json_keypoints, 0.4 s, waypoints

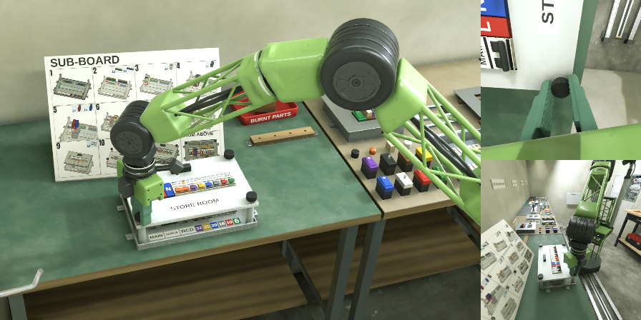R 944 304 75, -1 0 -100, -94 33 1, 22. Base. Camera 176 1213 1165, 40 -68 -61, -84 -54 5
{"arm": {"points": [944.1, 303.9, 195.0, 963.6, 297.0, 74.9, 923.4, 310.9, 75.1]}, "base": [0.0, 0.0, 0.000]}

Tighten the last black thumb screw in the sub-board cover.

{"arm": {"points": [943.4, 304.0, 195.0, 952.2, 291.4, 75.0, 935.0, 316.5, 75.0]}}
